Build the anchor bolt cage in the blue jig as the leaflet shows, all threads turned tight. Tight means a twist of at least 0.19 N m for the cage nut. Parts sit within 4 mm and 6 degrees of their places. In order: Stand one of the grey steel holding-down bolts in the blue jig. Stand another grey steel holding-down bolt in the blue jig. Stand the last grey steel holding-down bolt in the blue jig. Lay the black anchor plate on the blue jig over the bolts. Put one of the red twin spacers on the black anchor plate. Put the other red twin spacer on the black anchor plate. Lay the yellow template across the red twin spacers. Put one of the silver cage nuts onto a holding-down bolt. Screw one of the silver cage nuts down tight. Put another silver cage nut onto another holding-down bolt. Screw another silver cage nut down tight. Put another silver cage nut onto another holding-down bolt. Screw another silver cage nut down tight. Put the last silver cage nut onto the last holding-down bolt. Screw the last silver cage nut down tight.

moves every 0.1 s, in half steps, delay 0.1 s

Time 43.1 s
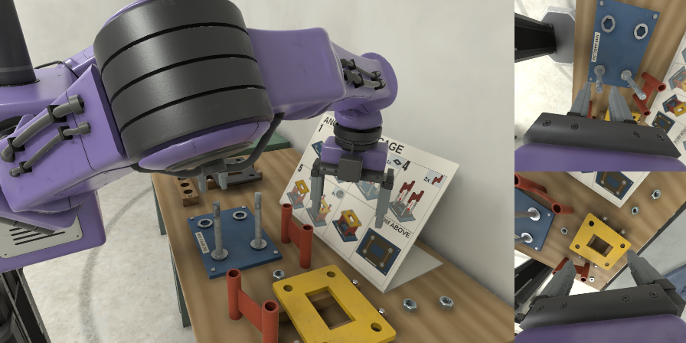C526 R536581372500600500592500461094e488512305 L472587417500600500593500538034e425510487

L437506647e391518613
L433510653e379528612
L431514653e369536602
L431514653e358546593
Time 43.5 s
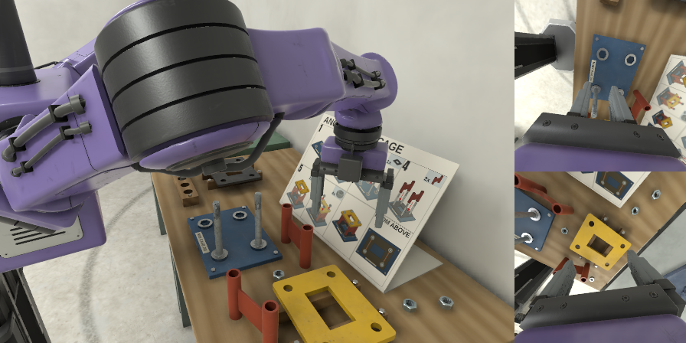C526 R536581373500600500592500461094e488512305 L463587439501600500593500538034e407514504

L431514653e352554579
L431514653e349564565
L431514653
L431514653
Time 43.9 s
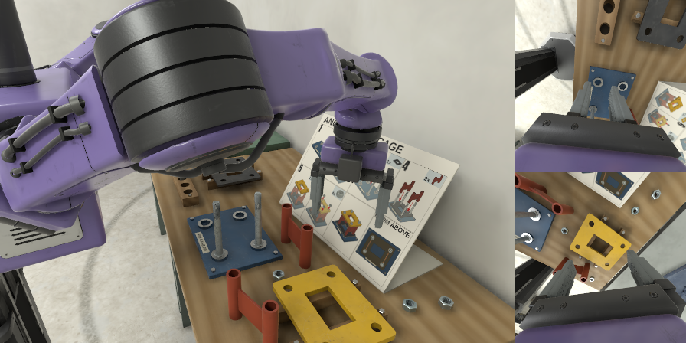C526 R536581373500600500592500461094e488512305 L452589463501600499593500538034e383523516

L431514655
L433514653
L435514647
L440514637
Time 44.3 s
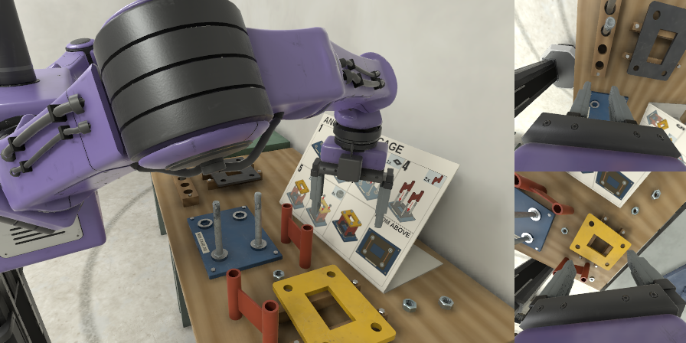C526 R536581373500600500592500461094e488512305 L442590487501600499593500538034e361536518

L451512610
L464510582
L478506547
hold
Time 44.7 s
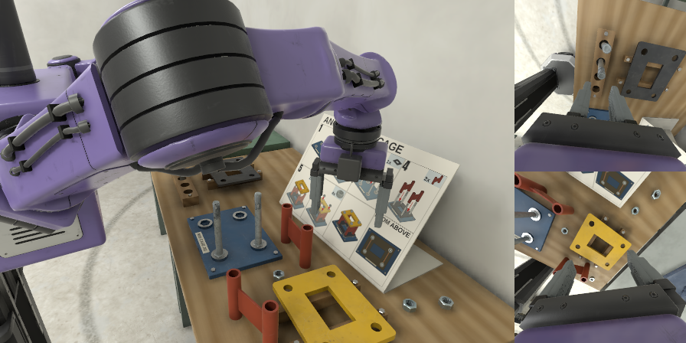C526 R536581373500600500592500461094e488512305 L435592503501600499593500538034e352543516

hold
hold
hold
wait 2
L500524500
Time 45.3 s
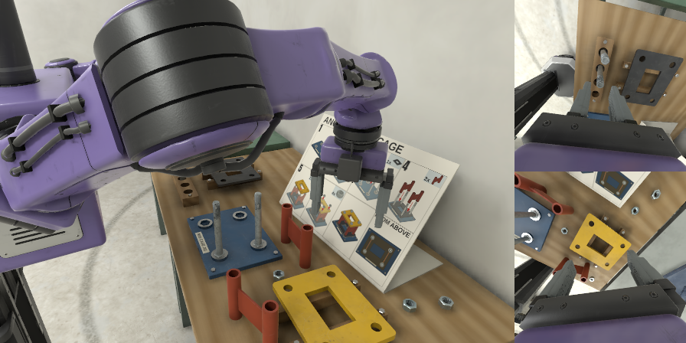C526 R536581373500600500592500461094e488512305 L433592506500600500593500538034e350544515

L500546500
L500566500
L500572500
L500570500
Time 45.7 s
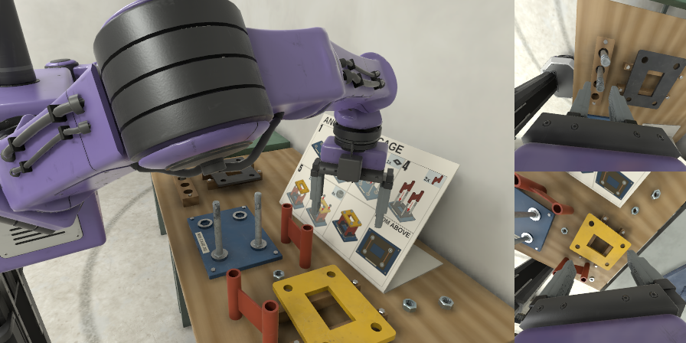C526 R536581373500600500592500461094e488512305 L433599506500600500593500538034e350545515

L500562500
L500542500
hold
hold
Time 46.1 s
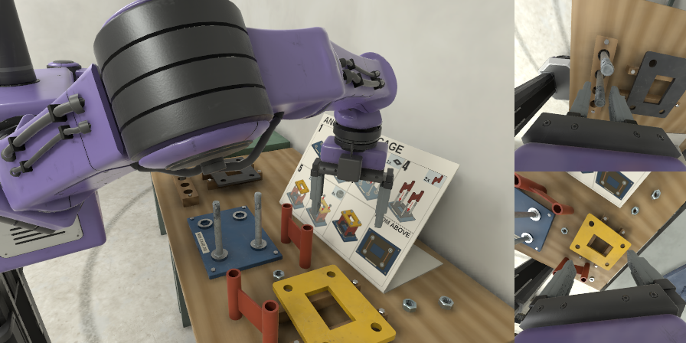C526 R536581373500600500592500461094e488512305 L433608506500600500593500538034e351545516

hold
hold
L500500500500500500466
hold
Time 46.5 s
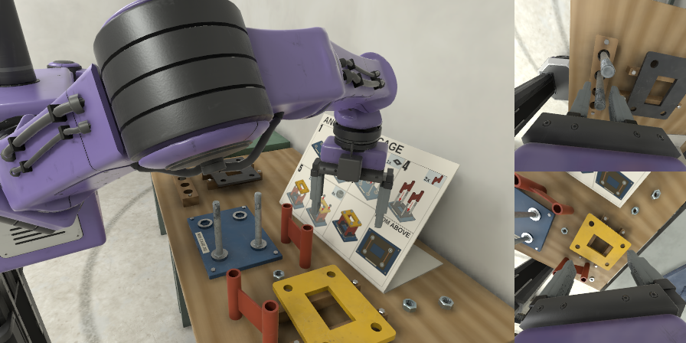C526 R536581373500600500592500461094e488512305 L433609506500600500593500538023e351546516

hold
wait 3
L498468500
L500436498
L510408490
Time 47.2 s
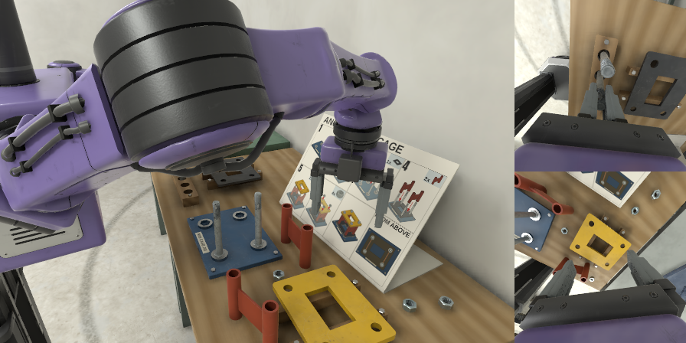C526 R536581373500600500592500461094e488512305 L433607506500600500593500538015e350546515

L523402475
L550430448
L578466418e599432519
L601500395
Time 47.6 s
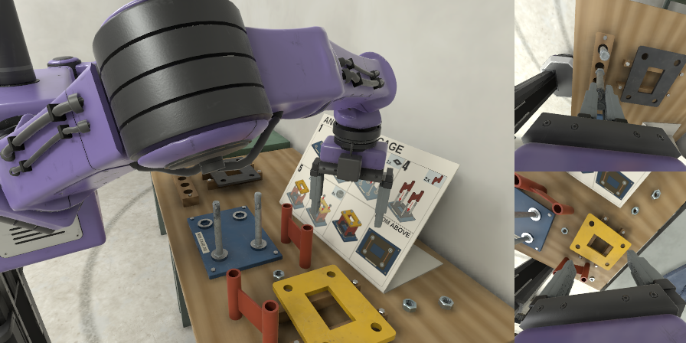C526 R536581373500600500592500461094e488512305 L438594501500600500593500538015e358538517

L614518378
L620522370
L622522366e679444471
L624518366e678458455
